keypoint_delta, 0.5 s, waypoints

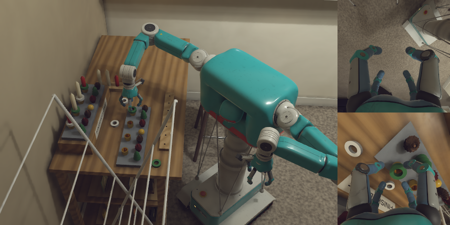R -201 1255 1354, 0 100 0, 1 0 -100, 58, tips 0 -35 123, 36 0 123, 0 36 123, -36 0 123. L 347 1137 813, 1 100 0, -63 1 78, 70, tips 0 42 123, 41 0 123, 0 -41 123, -42 0 123. Base. Camera 2100, 0 70 72, 100 0 0

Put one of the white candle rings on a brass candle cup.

R457504596499501504499500495t500501500i500500500m500500500r500500500 L500500500497500504503500497t500500500i501500500m500499500r499500500 B500500500
